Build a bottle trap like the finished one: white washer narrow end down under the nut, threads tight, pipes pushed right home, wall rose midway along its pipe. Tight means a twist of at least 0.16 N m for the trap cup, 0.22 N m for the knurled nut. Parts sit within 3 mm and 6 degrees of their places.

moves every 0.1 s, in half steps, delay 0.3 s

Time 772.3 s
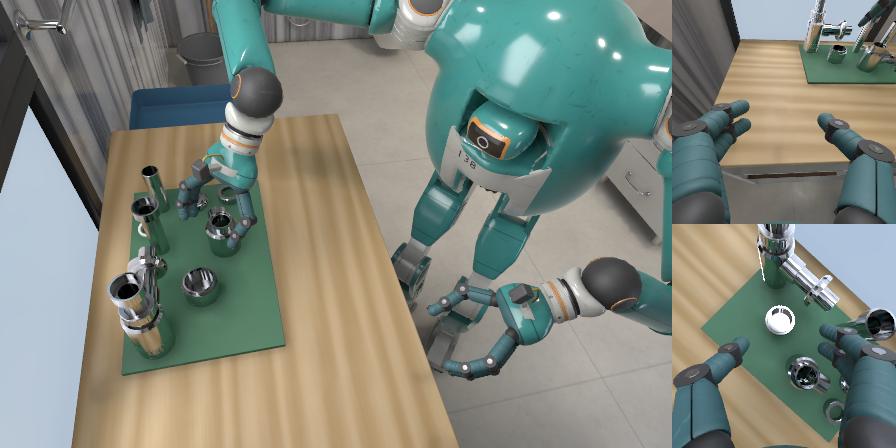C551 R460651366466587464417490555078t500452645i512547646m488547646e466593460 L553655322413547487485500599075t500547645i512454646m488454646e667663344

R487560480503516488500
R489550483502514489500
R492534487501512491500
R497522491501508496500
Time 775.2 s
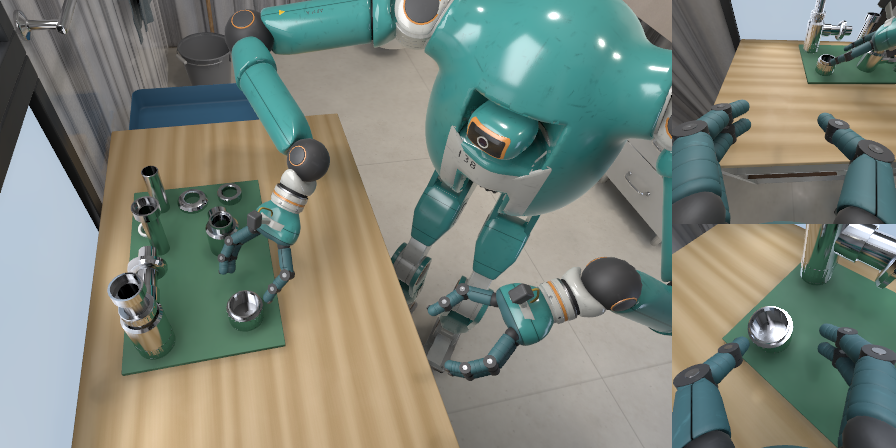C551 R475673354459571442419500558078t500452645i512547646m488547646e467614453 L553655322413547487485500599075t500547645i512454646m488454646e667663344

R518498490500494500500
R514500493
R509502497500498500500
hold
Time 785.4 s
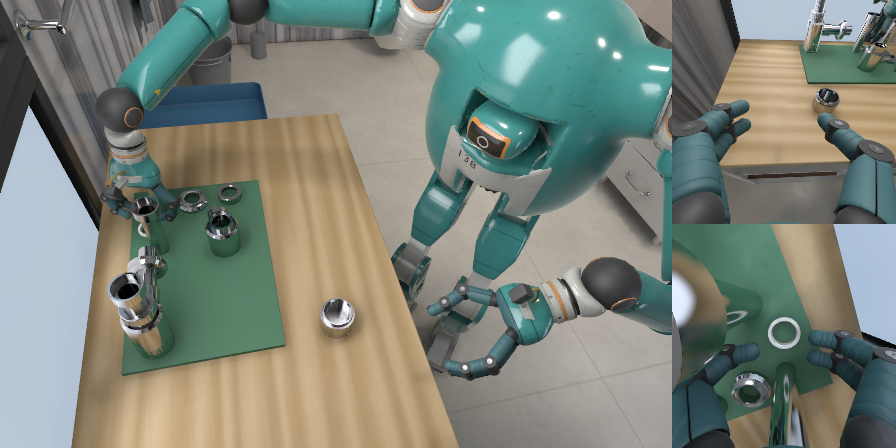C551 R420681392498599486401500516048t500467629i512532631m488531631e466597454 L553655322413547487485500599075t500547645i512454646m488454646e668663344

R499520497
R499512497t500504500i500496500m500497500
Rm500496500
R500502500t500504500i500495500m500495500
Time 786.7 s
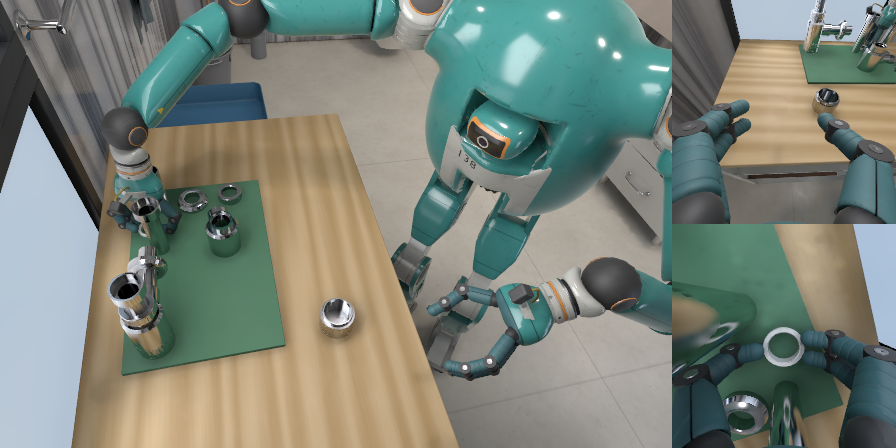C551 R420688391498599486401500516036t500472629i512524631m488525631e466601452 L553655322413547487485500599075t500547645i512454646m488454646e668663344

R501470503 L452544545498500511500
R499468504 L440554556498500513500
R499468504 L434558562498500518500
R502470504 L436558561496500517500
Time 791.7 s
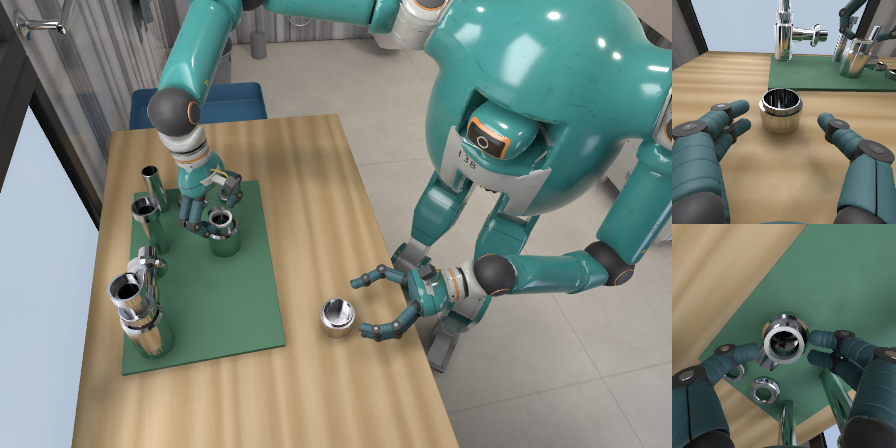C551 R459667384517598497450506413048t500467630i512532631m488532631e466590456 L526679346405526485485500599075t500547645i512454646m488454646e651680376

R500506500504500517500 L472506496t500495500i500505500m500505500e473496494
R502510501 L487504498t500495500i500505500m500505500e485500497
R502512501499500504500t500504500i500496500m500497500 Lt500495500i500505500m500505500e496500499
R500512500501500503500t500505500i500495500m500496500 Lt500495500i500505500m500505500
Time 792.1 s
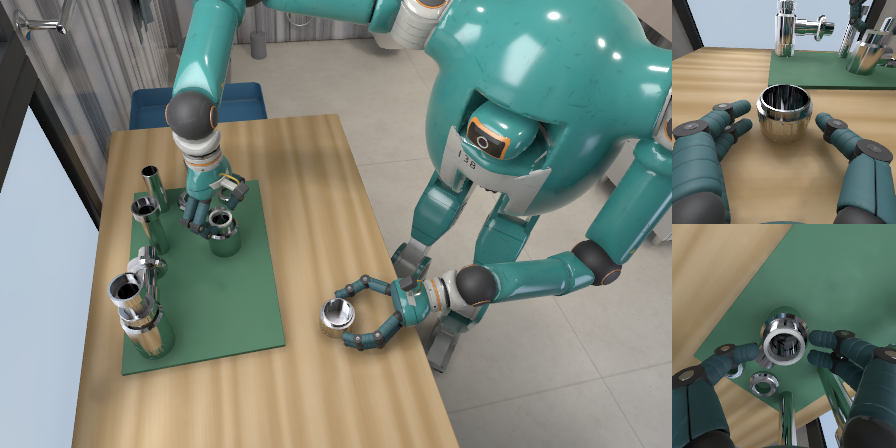C551 R459669384503600499450501414048t500467630i512532631m488532631e466588456 L517684344404526485485500599068t500543645i512458646m488458646e643679376

R500508500t500504500i500495500m500495500 Lt500495500i500505500m500505500
Rt500506500i500495500m500495500 Lt500501500i500500501m500501500
Ri500495500m500495500 Lt500486498i500510499m500510499
Rt500500499i500499499m500499499 Lt500472492i500522495m500521495
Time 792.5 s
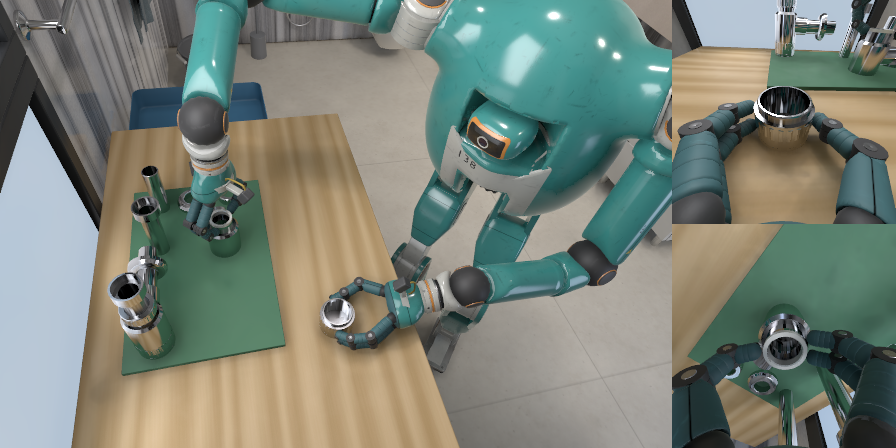C551 R459671384500600500450500414043t500470630i512529631m488530631e466589455 L516684344405526485485500599059t500539645i512462647m488462646e642679375

Rt500507496i500493497m500493497 Lt500461486i500530492m500529492
Rt500516492i500487494m500486494 Lt500463486i500529492m500529492
R500498500t500521489i500482492m500482492 Lt500462486i500531491m500531492
R500488500
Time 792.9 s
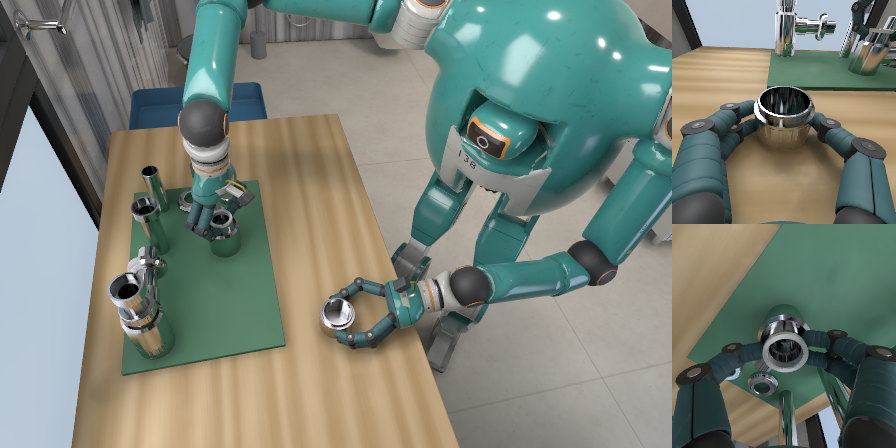C551 R459671384500600500450500414037t500472630i512526631m488526631e466589455 L516684344405526485484500599055t500537645i512464647m488464646e643679376

R502478497t500522489i500481492m500481492
R520474484500504500500m500481491
R543474471500508500500t500522488
R564476453500510500500
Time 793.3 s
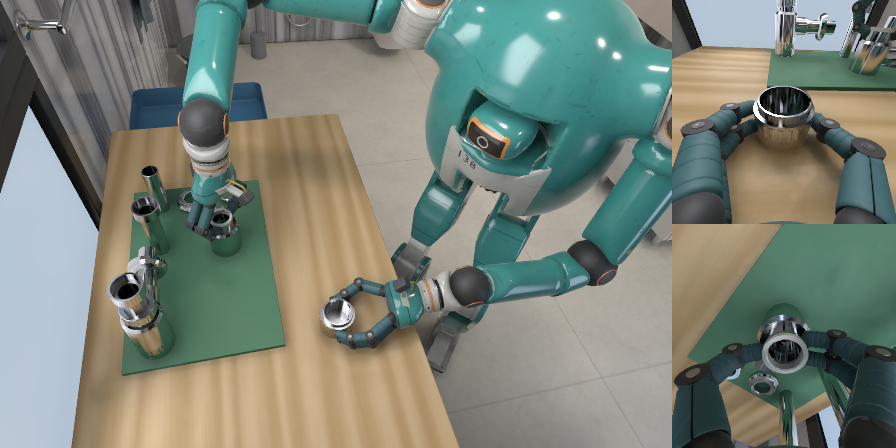C551 R459671385500600500450500414035t500473629i512525630m488525631e466589455 L516684344405526485484500599054t500536645i512464647m488464646e642679376

R579478444501512498500
R584480440499512497500e505500437
R585480439498514499500e508498436
R584480440500514500500e513498429
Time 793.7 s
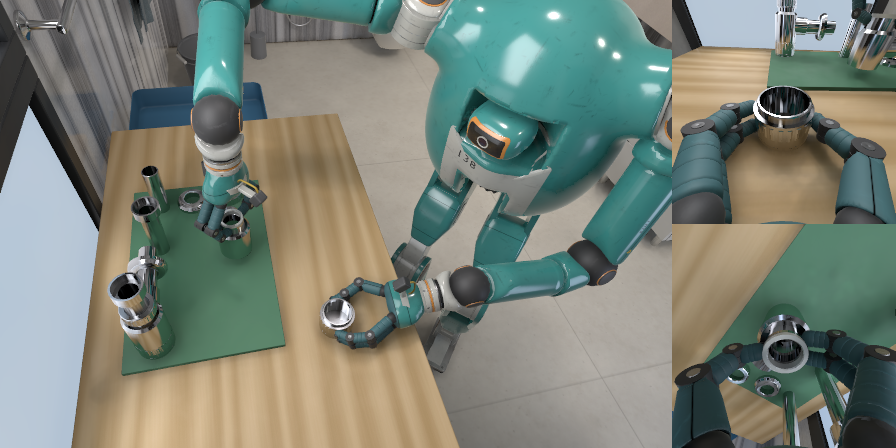C551 R467665379499600500445500416034t500474630i512525631m488525631e466588451 L516684344405526485484500599054t500536645i512464647m488464646e642679376

R588478438500512500500e517496425
R587480440500514500500
R583480442501514498500
R569484452501510498500 L500500500
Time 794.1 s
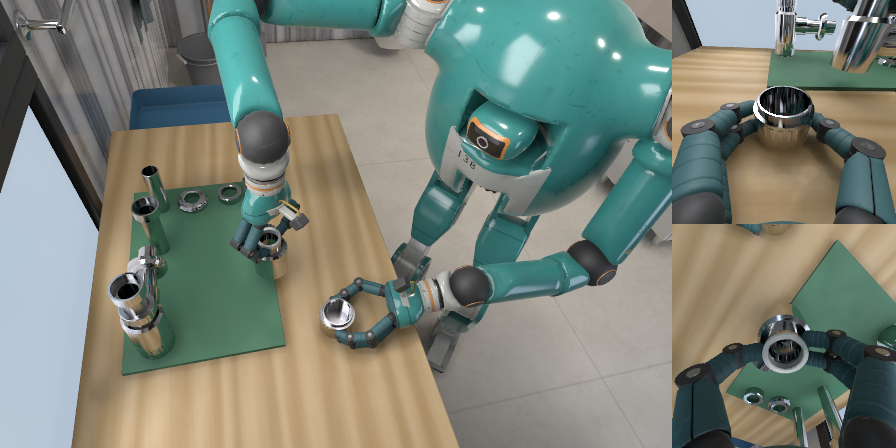C551 R486661365500600500437500422034t500474630i512525631m488525631e468588436 L516684344405526485484500599054t500536645i512464647m488464646e642680376

R554486461498508499500
R539490473498506499500
R525492483500504500500
R514496490500502500500
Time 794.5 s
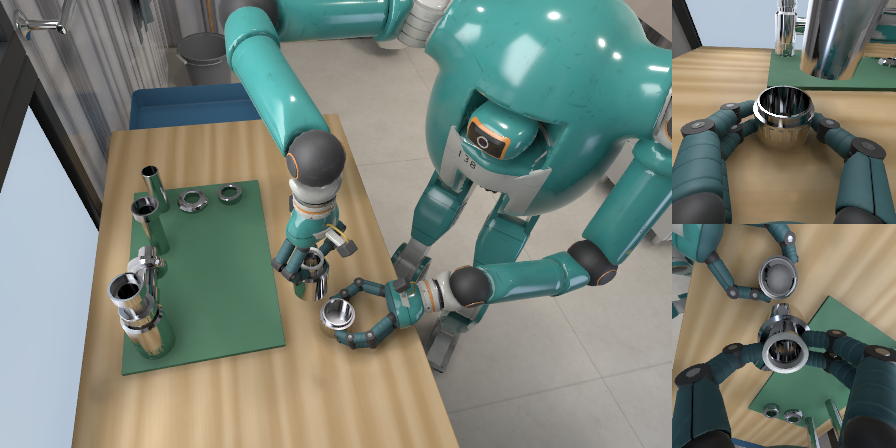C551 R503657353500600501430500428034t500474630i512525631m488525631e473588420 L516684344405526485484500599054t500536645i512464647m488464646e642679376

R510496492
hold
R503498499500502500500
hold
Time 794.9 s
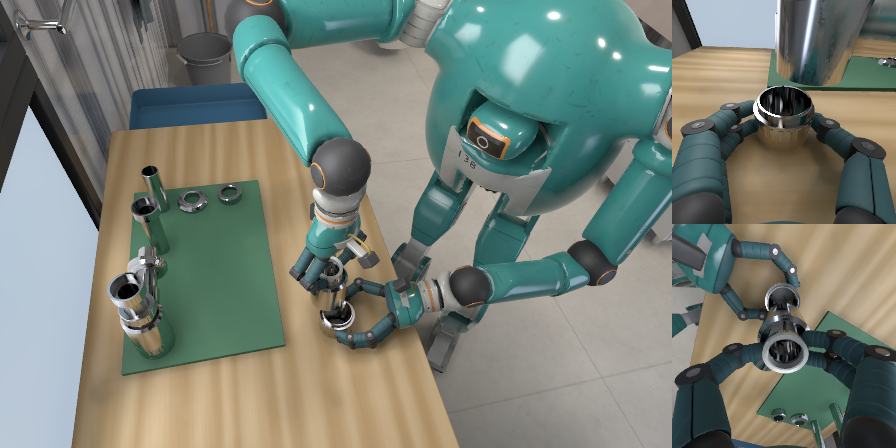C551 R510656349500600500428500431034t500474630i512525631m488525631e476588415 L516684344405526485484500599054t500536645i512464647m488464646e642679376

hold
hold
R506504494
R513508487
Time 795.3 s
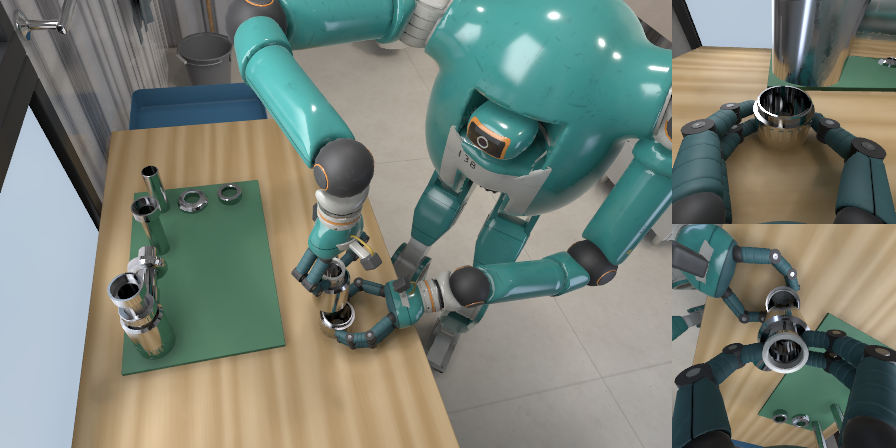C551 R510656348500600500427500432034t500474630i512525631m488525631e477588414 L516684344405526485484500599054t500536645i512464647m488464646e642679375

R519516481
R519524481499500502500
R514526490
R505522496
R500514500
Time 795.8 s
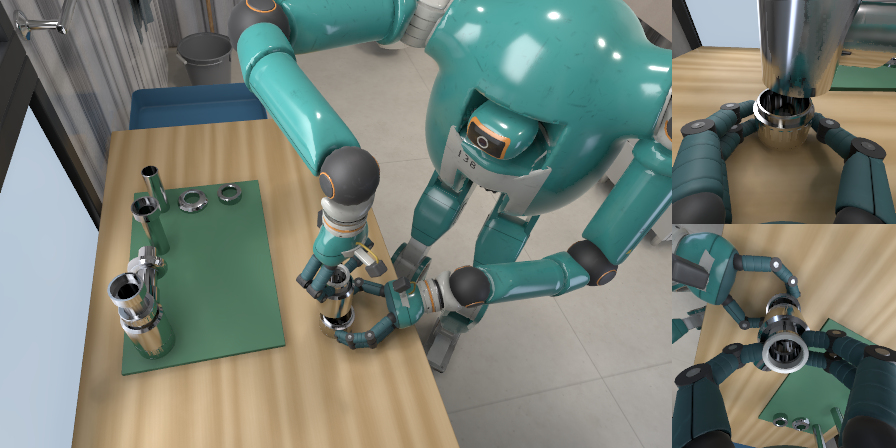C551 R513658346500600500427500432034t500474630i512525631m488525631e478590411 L516684344405526485484500599054t500536645i512464647m488464646e642679375

R500508500
hold
R499506502
hold
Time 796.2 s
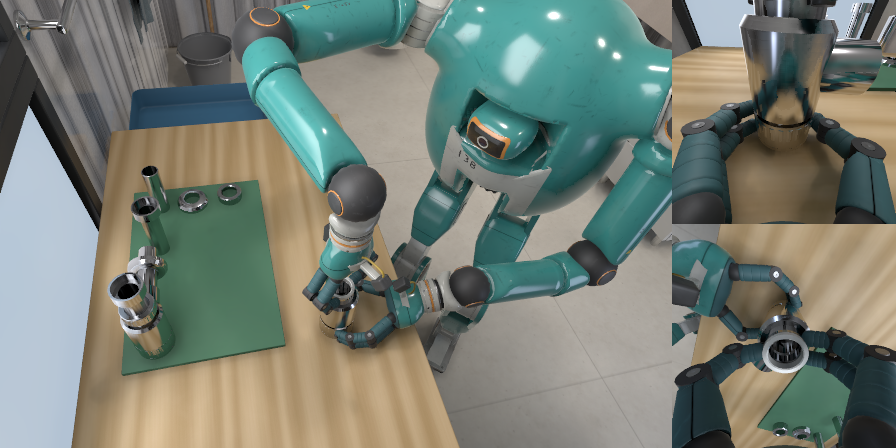C551 R515662344499600500427499431034t500474630i512525631m488525631e479592409 L516684344405526485485500599054t500536645i512464647m488465646e642679376

hold
R499506502501546498500
R499506502501592498500e501496498
R500506500501608498500
R502504501501610498500
R502504501501610498500
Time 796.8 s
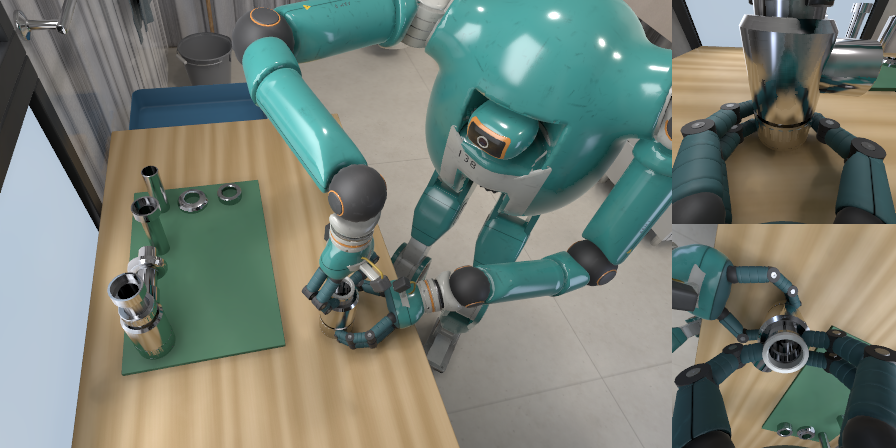C551 R515662344499600499419499441034t500474629i512525631m488525631e479592409 L516684344405526485484500599054t500536645i512464647m488465646e642679375

R500504500501610498500
R500504500501610498500e501496498
R500504500501610498500
R500504500499610497500
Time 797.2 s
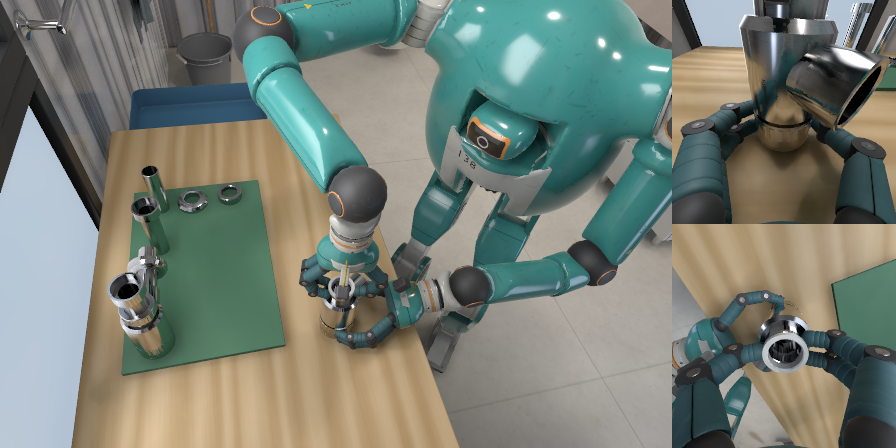C551 R515662344499600500402499518034t500474630i512525631m488525631e480592408 L516684344405526485485500599054t500536645i512464647m488465646e642679375

R500504500499610497500
R500504500501610498500
R500502500501612498500e501494498
R500502500498612499500
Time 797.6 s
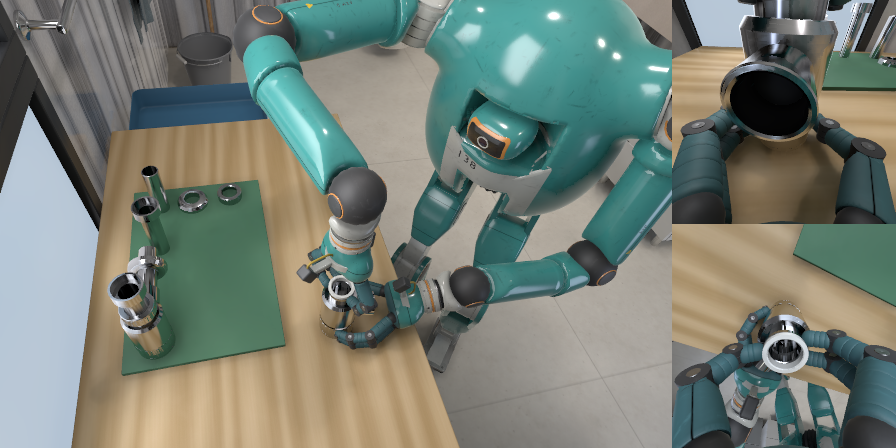C551 R514662344499600501447499585034t500474630i512525631m488525631e480591408 L516684344405526485485500599054t500536645i512464647m488465646e642679375

R500502500498610499500
R500502500500608500500
R498502499501610498500
R497502501501610498500
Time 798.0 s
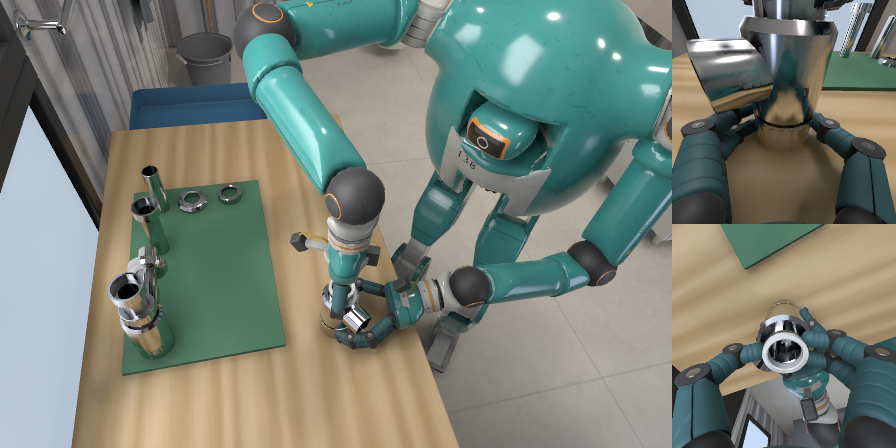C551 R514662344500600501526499597034t500474630i512525631m488525631e480590408 L516684344405526485485500599054t500536645i512464647m488465646e642680375

R499502502500608500500e501490503
R499500502500608500500
R500500500500608500500
R499502502501610498500
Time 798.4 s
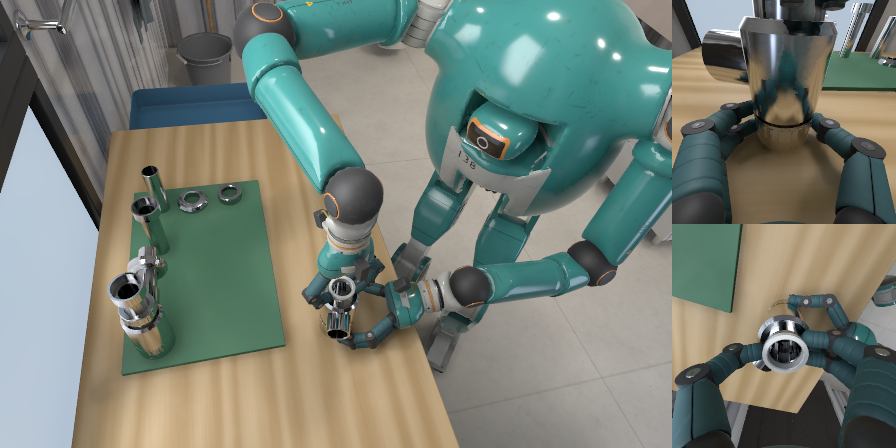C551 R514663344501600501588499547034t500474630i512525631m488525631e480590408 L516684344405526485484500599054t500536645i512464647m488464646e642680375

R500500500498602499500
R500500500500562500500
R500500500500522500500
hold
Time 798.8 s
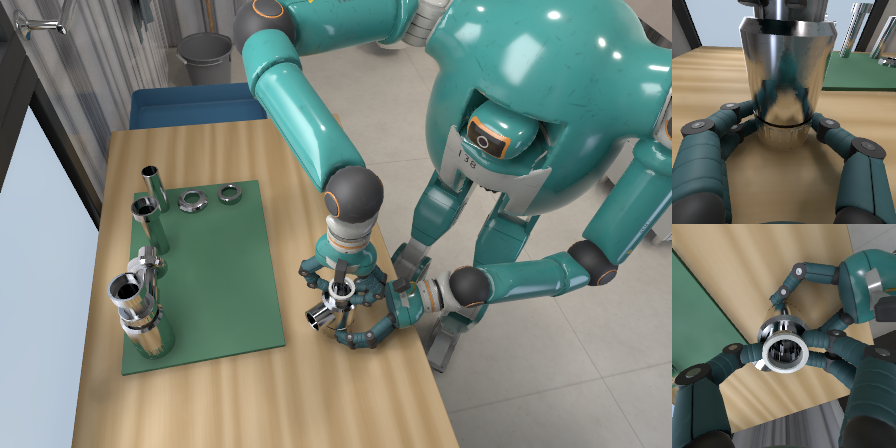C551 R514663344501600500594500467034t500474630i512525631m488525631e480589409 L516684344405526485485500599054t500536645i512464647m488464646e642679375

hold
R500502500t500517491i500485493m500485493
R500502500500498500500t500506497i500495498m500495498
Rt500499500i500501500m500501500
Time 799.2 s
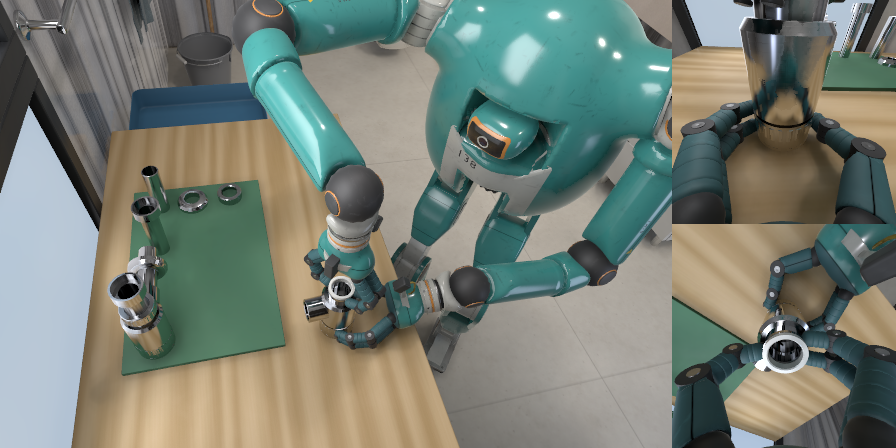C551 R514663344500600500582500442034t500474630i512525631m488525631e480588409 L516684344405526485485500599054t500536645i512464647m488465646e642679375

R500502500500490500500t500498500i500502500m500502500
R500500500500452500500t500497500i500503500m500503500
R500500500500410500500t500496500i500504500m500504500e501498498
R501500498500390500500t500494501i500505500m500506500
R501500498499386502500t500496500m500504500
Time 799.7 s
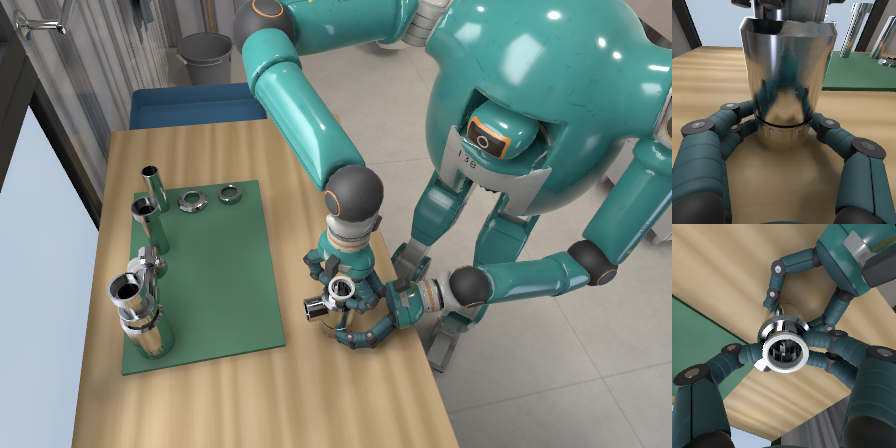C551 R514663344500600499586499449038t500472630i512527631m488527631e480589409 L516684344405526485484500599054t500536645i512464647m488465646e642679376

R500500500499386502500
R500500500499386502500
R501500498499388502500m500500499
R501500498501388503500
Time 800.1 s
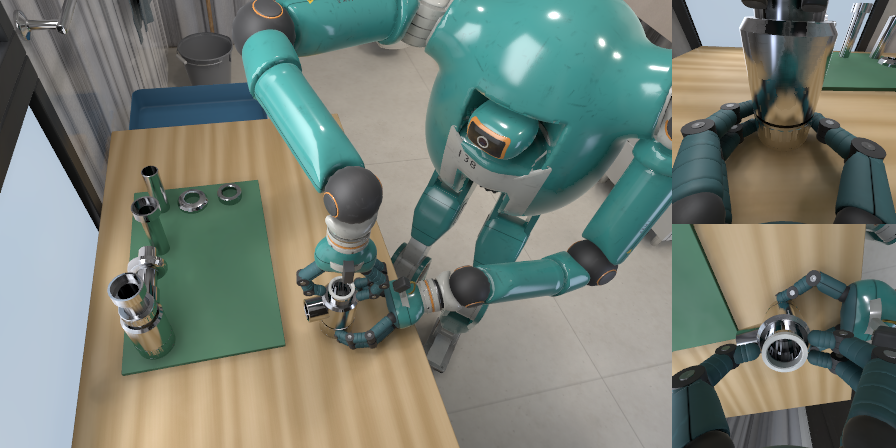C551 R514663344501600500599499517048t500467630i512532631m488532631e480589409 L516684344405526485484500599054t500536645i512464647m488465646e642679376

R500500500501386503500t500501500e502498497
R502500501500388500500
R502500501500388500500
R500500500499388502500
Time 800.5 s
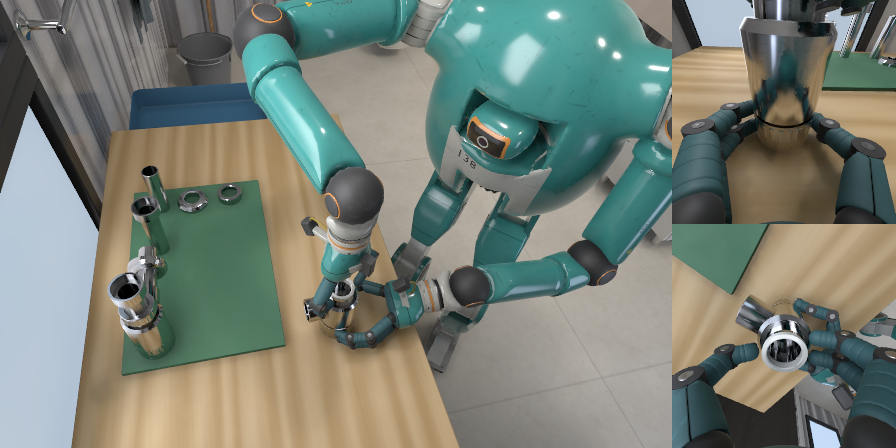C551 R514663344500600501552500586049t500466629i512532631m488532630e480591408 L516684344405526485484500599054t500536645i512464647m488465646e642679375

R501500498499386502500
R502500501500386500500
R502500501500386500500e500498500
R502500501499388502500
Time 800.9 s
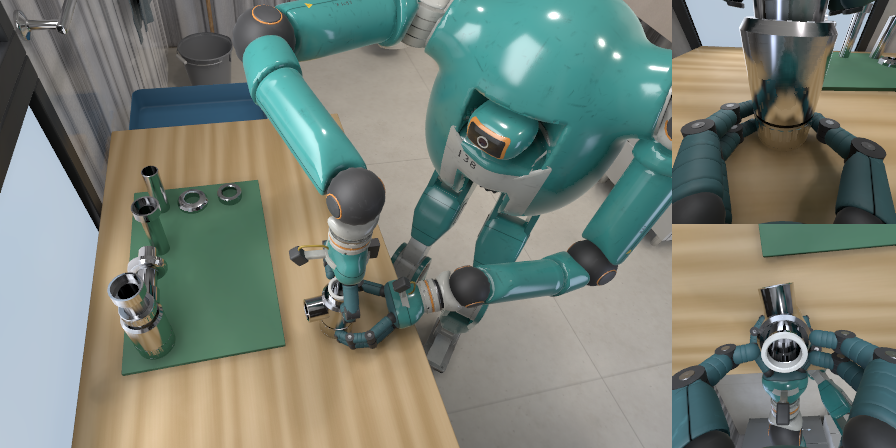C551 R514663344499600501470499595048t500467629i512532631m488532630e480591408 L516684344405526485484500599054t500536645i512464647m488465646e642679375

R502500501499386502500
R499500502500388500500
R499500502500388500500
R500500500499388502500
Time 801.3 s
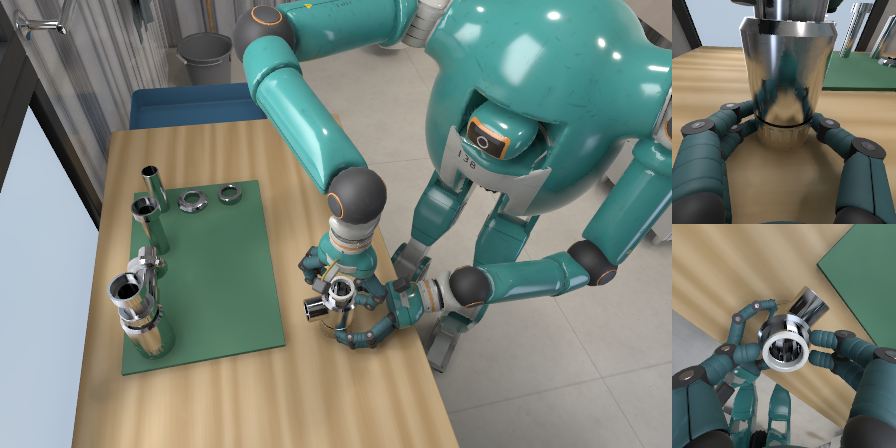C551 R515663344499600500404499530048t500467629i512532631m488532630e480592408 L516684344405526485484500599054t500536645i512464647m488465646e642679375

R500500500499386502500e499496502
R499500502500386500500
R499500502500386500500
R499500502499388502500t500503500i500496499m500495500
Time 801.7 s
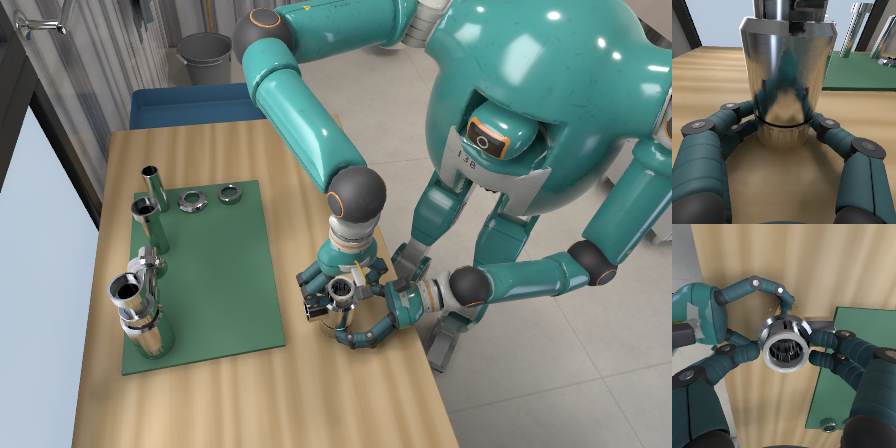C551 R515663344499600500410499457048t500467629i512532631m488532630e479593409 L516684344405526485484500599054t500536645i512464647m488465646e642679375

R498500499499386502500t500504500i500495499
R498500499500396500500m500495500
R500500500500436500500t500506500i500495500m500495500
R500500500500482500500i500495500m500495500
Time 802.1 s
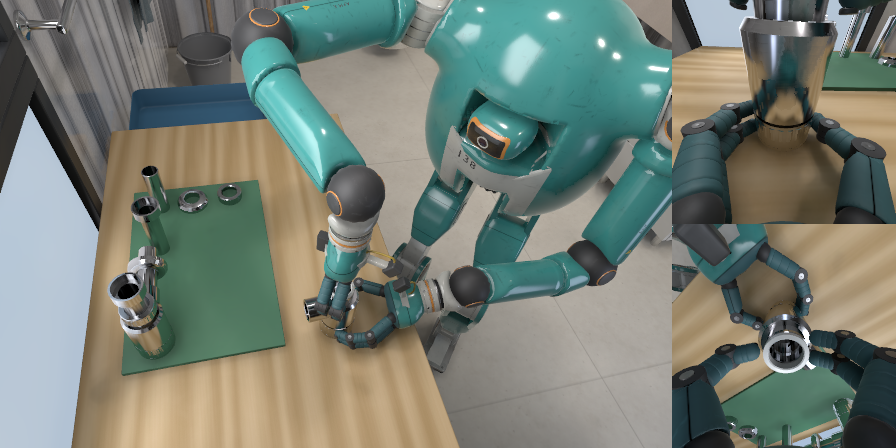C551 R515663344500600499484499401045t500469629i512531631m488530630e479593409 L516684344405526485484500599054t500536645i512464647m488465646e642679375

R502500501500508500500t500499500i500500501m500500501
R502500501500526500500t500507497i500494498m500494498e501492498
R502500501500560500500t500515492i500487494m500487494
R500500500500594500500t500521489i500483492m500482491
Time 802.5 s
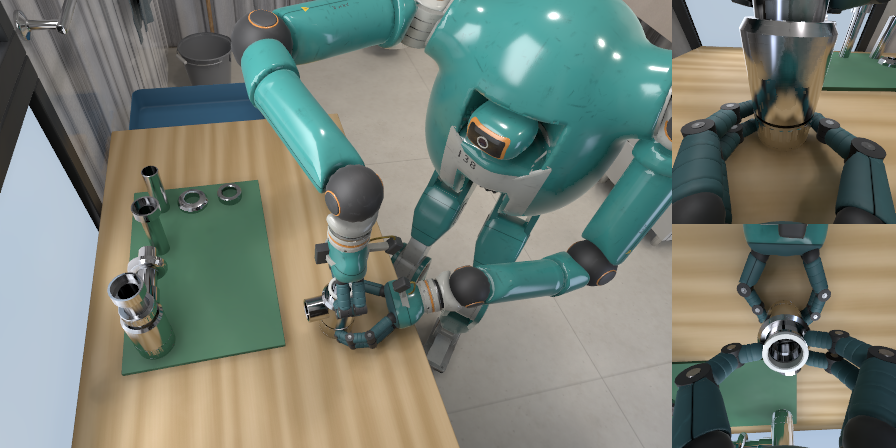C551 R514663344500600499522499402037t500473630i512527631m488526631e479593410 L516684344405526485484500599054t500536645i512464647m488465646e642679375

R500500500501608498500
R500500500501612498500t500521489i500482492m500480491
R500500500500612500500
R500500500500612500500e502492497
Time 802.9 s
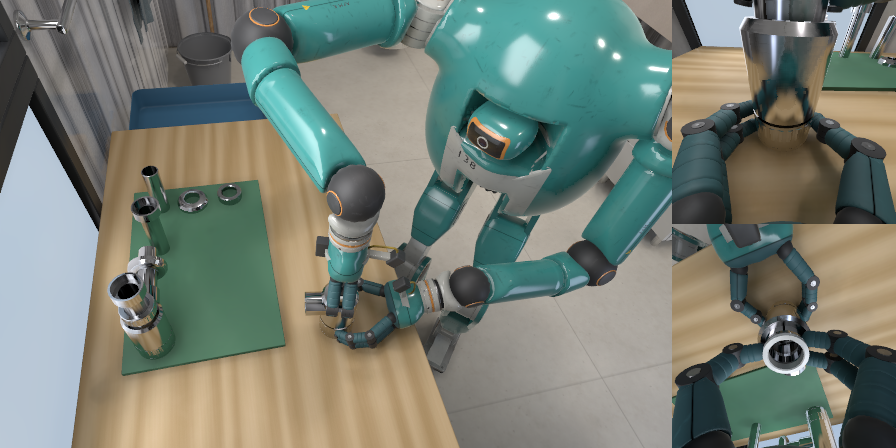C551 R515663344500600499469499405035t500474629i512526630m488526630e479593409 L516684344405526485485500599054t500536645i512464647m488465646e642680375

R500500500501612498500
R500500500501610498500
R500500500500610500500
R500500500500612500500
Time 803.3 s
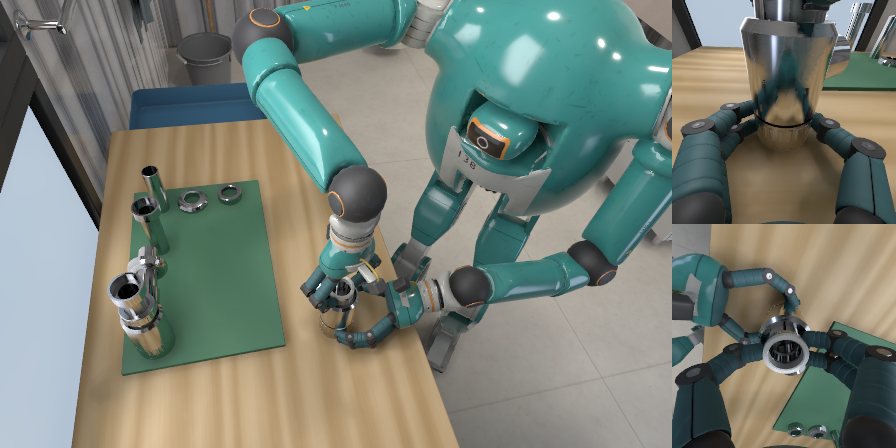C551 R515663344499600500408499460034t500474629i512525630m488526631e480592409 L516684344405526485485500599054t500536645i512464647m488465646e642680375

R500500500501612498500e501496498
R500500500501614498500
R500500500500612500500
R500500500500610500500
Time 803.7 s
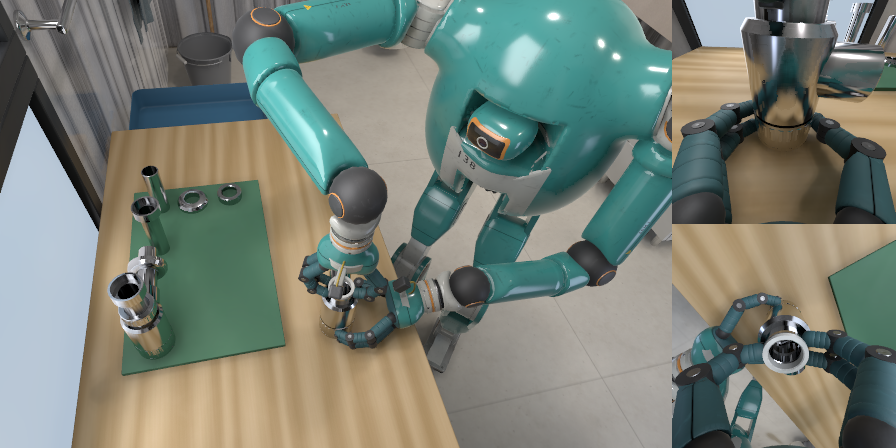C551 R515663344499600500405499531034t500474629i512525630m488526631e480592408 L516684344405526485485500599054t500536645i512464647m488465646e642680375

R498500499498612499500e502494501
R498500499499612497500
R500500500501612498500
R500502500501612498500
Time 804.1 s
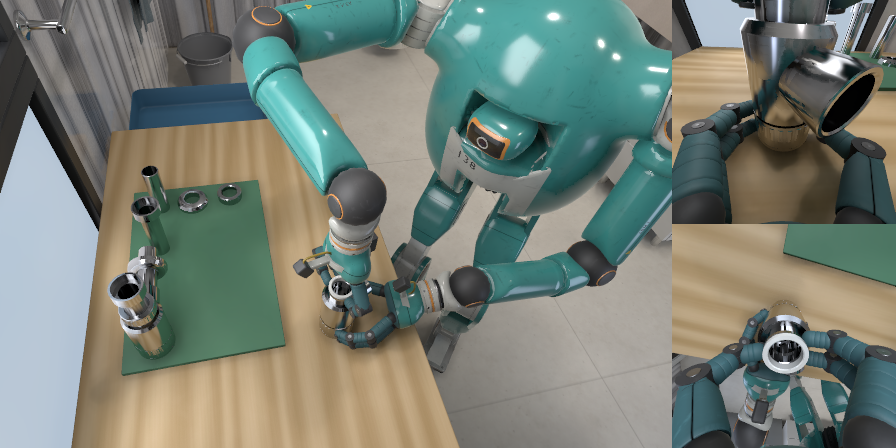C551 R515663344499600501460499592034t500474629i512525630m488526631e480591408 L516684344405526485485500599054t500536645i512464647m488465646e642680375

R499500502500612500500
R499500502500612500500e499492502
R500500500501612498500
R500500500501612498500
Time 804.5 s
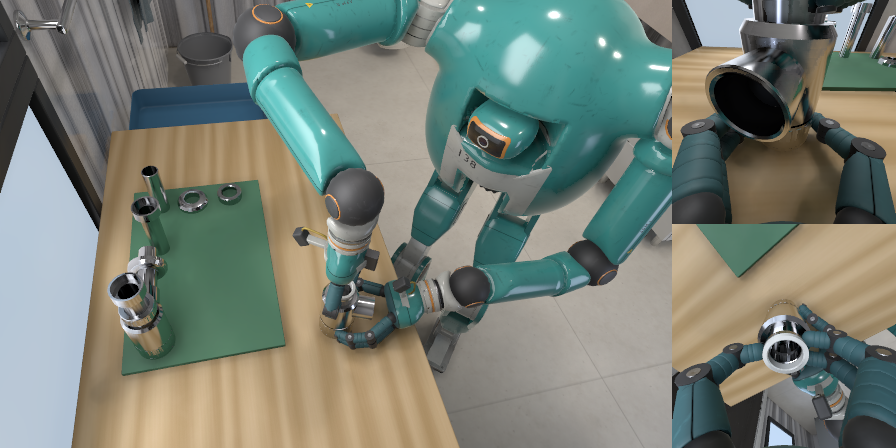C551 R514663344500600501552499586034t500474629i512525630m488526631e480591409 L516684344405526485485500599054t500536645i512464647m488465646e642679375

R499500502500612500500
R499500502500612500500e499490502
R500500500501610498500
R500500500501604498500
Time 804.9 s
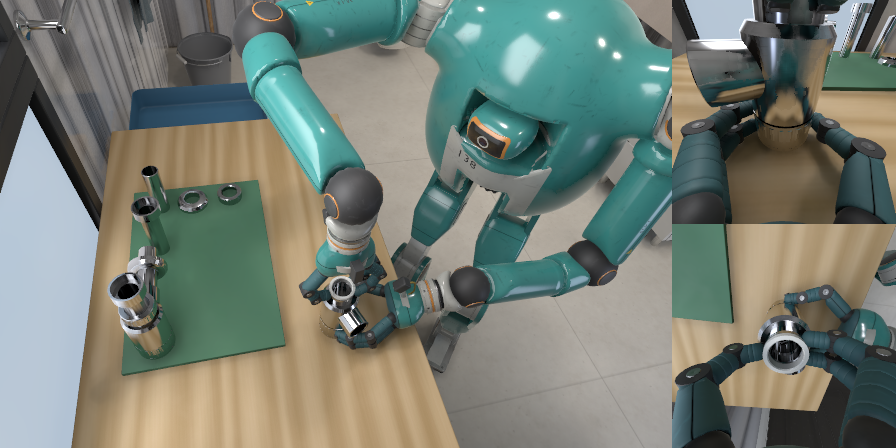C551 R514663344500600500598499518034t500474629i512525630m488526631e480590409 L516684344405526485485500599054t500536645i512464647m488465646e642679375

R500500500500564500500
R500500500500522500500
hold
hold
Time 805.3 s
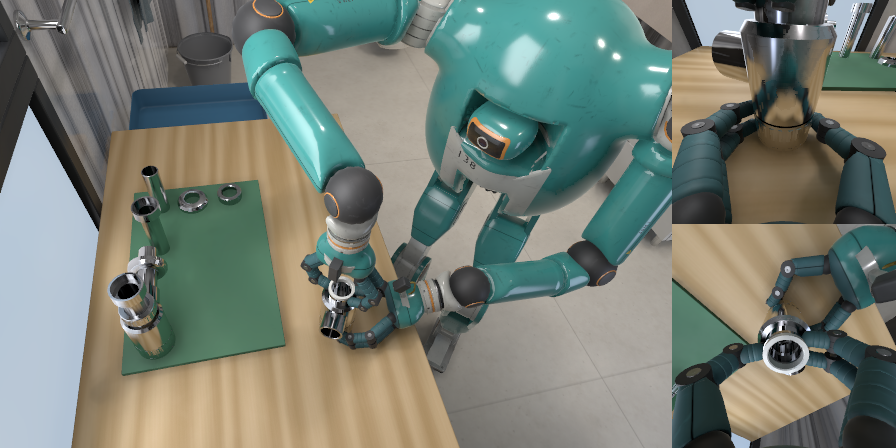C551 R514663344500600500586500449034t500474629i512525630m488526631e480588409 L516684344405526485485500599054t500536645i512464647m488465646e642680375

Rt500511495i500490496m500489495
Rt500500501i500499500m500499500
R500500500500498500500t500498500i500501500m500501500
R500500500500490500500t500497500i500503500m500503500
R500500500500450500500t500497500i500504500m500504500
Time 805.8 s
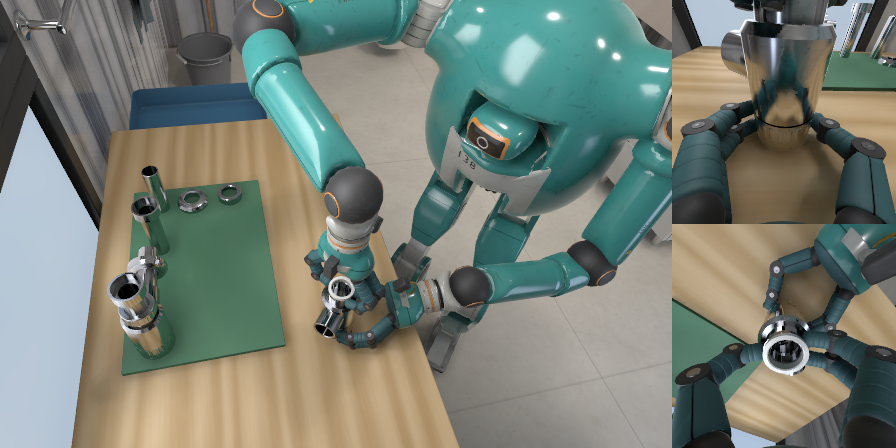C551 R514663344500600500581500441035t500474629i512525630m488526631e480588409 L516684344405526485485500599054t500536645i512464647m488465646e642680375

R500500500499408502500t500495501i500506501m500506500
R500500500499392502500t500496500i500504500m500504500 Li500532490
R500500500500388500500e501500498
R499500497500386500500
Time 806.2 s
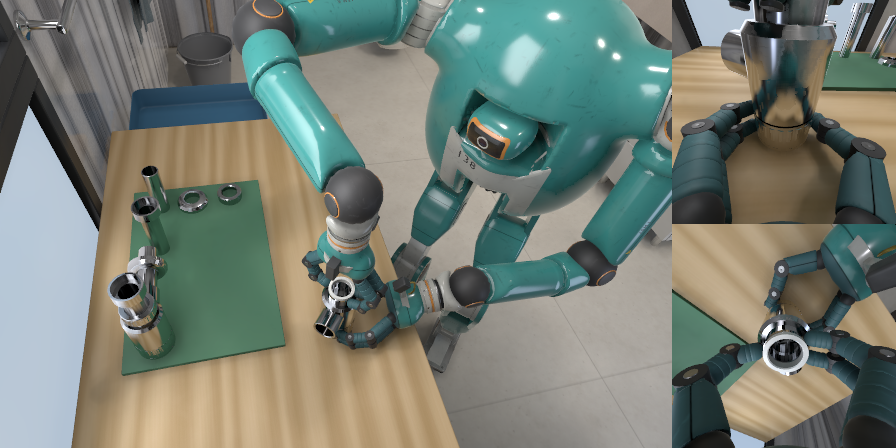C551 R514663344500600500590500455041t500471630i512528631m488528631e480589409 L516684344405526485485500599054t500536645i512464647m488465646e642680375

R501500498499388502500
R500502500499386502500
R500500500499386502500
R500500500500386500500
